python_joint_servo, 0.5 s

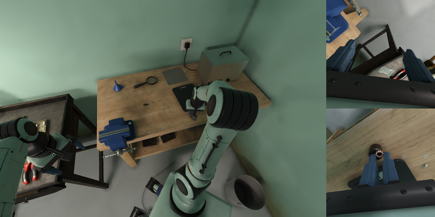R joints 23 -11 -43 124 -8 32 0, 52 -532 35, 8 -16 -98, 90 44 0, 14. L joints -37 27 -2 74 -21 84 37, 363 -3 192, 0 0 -100, 0 100 0, 94. Torso joints 234. Camera -8 -63 703, 28 -50 -82, -87 -49 0
right.servo_j([0.409, -0.185, -0.746, 2.161, -0.146, 0.554, 0.005])
right.gripper.move(0.014)
left.servo_j([-0.654, 0.464, -0.034, 1.284, -0.372, 1.463, 0.646])
left.gripper.move(0.094)
torso.move(0.234)

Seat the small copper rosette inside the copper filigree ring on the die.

right.servo_j([0.408, -0.182, -0.748, 2.157, -0.143, 0.555, 0.003])
right.gripper.move(0.029)
